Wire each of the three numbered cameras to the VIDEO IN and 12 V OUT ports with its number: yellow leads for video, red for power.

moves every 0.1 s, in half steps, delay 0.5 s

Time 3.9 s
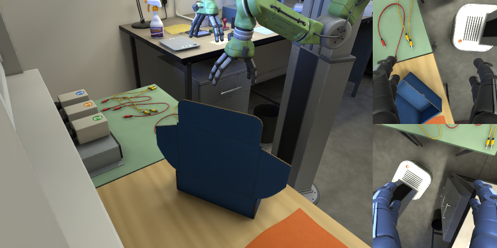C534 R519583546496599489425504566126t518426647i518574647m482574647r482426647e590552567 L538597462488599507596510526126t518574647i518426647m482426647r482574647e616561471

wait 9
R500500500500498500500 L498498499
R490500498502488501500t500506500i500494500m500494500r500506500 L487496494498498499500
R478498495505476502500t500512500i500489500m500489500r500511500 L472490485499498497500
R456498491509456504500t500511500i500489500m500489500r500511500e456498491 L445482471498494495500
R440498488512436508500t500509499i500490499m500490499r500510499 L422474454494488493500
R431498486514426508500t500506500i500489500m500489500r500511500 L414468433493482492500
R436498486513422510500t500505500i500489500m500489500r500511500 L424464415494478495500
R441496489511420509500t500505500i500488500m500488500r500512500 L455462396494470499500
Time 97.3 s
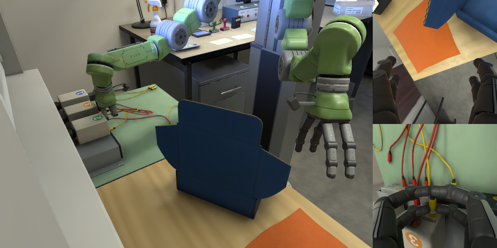C534 R419632465481591538547542422000t518488628i518501628m482507631r482485631e484567496 L572599358496594466496534594126t518574647i518426647m482426647r482574647e583580445

Rt500514491i500480483m500474478r500527480
R499496502t500511493i500483486m500476481r500525483
R500498504t500503497i500496494m500487490r500516490
R499500506t500492502i500513502m500503498r500504498
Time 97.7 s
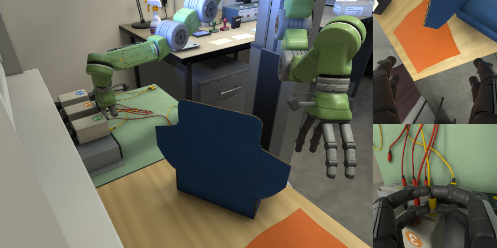C534 R419632465481591538547542422000t518489627i518501627m482507631r482485631e484567496 L572599358496594466496534594126t518574647i518426647m482426647r482574647e583580445

R499500508t500487504i500521504m500510500r500498500
R500500509m500511501r500496501
R504502511500496500500t500495501i500511502m500510501
R508502512499494502500t500501500i500503500m500504500
R510502511497492501500i500499500m500500499r500499500
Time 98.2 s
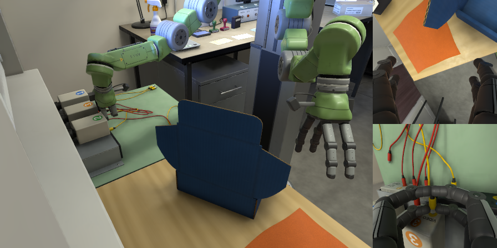C534 R419632465481591538547542422000t519490627i518502626m482508630r482485630e485568496 L572599358496594466496534594126t518574647i518426647m482426647r482574647e583580445

R508502510497494501500m500498500r500501500
R506502507t500501500r500501500
Rt500501500i500499500
Rt500501500i500499500
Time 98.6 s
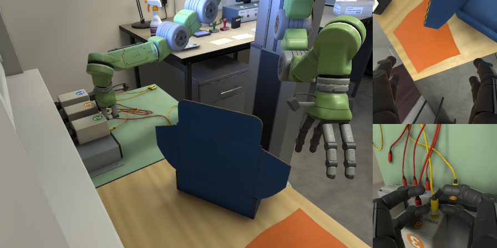C534 R419632466480591538548542423026t519478630i518521631m482519631r482482631e486570498 L572599358496594466496534594126t518574647i518426647m482426647r482574647e583580445

R501498503t500501500i500499500
R501498503t500504500i500496500m500495500r500505500
R499498502502500501500t500505500i500495500
Ri500495500m500495500r500505500
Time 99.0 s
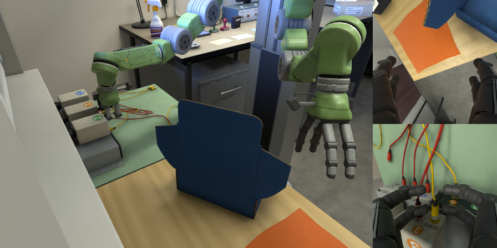C534 R420633468478591536550542424023t519480630i518520631m482518630r482483631e488573500 L572599358496594466496534594126t518574647i518426647m482426647r482574647e583580445

Rt500503500i500495500m500495500r500505500
Rt500503500i500495500m500499500r500500499
Rt500503500i500495500m500500499r500500499
Rt500504500i500495500
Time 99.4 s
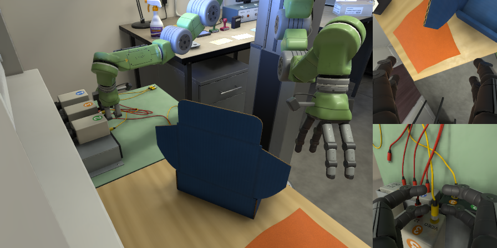C534 R420633467478591536550542424018t519483630i518517631m482515631r482485631e488573500 L572599358496594466496534594126t518574647i518426647m482426647r482574647e583580445

Rt500504500i500495500
Rt500504500i500495500
Rt500504500i500495500
Rt500504500i500495500
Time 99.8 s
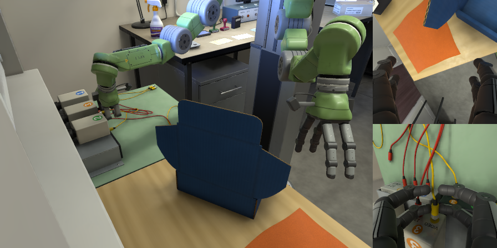C534 R420633467478590537550543425007t519488630i518511631m482513631r482487631e488572500 L572599358496594466496534594126t518574647i518426647m482426647r482574647e583580445

Rt500504500i500494499
Rt500501499i500498498
R503496503t500508494i500487491m500488494r500512494
R499496502t500515488i500477481m500478486r500523485
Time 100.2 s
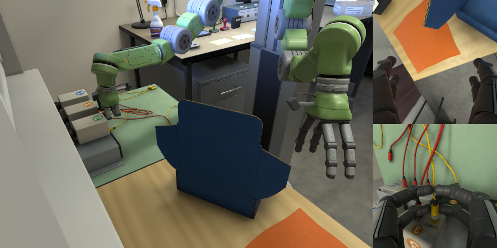C534 R420633467478590537550543425000t519492631i518506631m482514630r482486631e488572500 L572599358496594466496534594126t518574647i518426647m482426647r482574647e583580445

R495496498t500520483i500470472m500472478r500529478
R489496495r500527478
R486494492t500520483r500527479
R481494489m500473480
